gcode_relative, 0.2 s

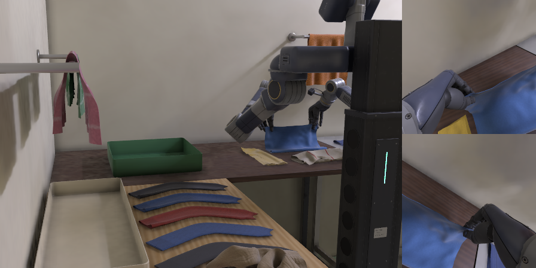R 618 -195 97, 1 12 -99, 100 0 1, 0, tips 14 39 125, 21 50 126, 3 51 126, -13 47 121, -28 49 110. L 620 23 98, 1 -26 -97, -100 0 -1, 0, tips 15 -38 126, 21 -52 126, 4 -51 126, -12 -47 122, -28 -49 110. Base. Camera -1286 880 468, 95 -26 -19, -26 -96 0

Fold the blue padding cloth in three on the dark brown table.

T1 G91 G1 X7.4 Y-1.0 Z-6.5 A0.1 B-0.6 C0.0 S0.0
T2 G91 G1 X8.0 Y-0.1 Z-6.1 A0.0 B-0.9 C0.0 S0.0
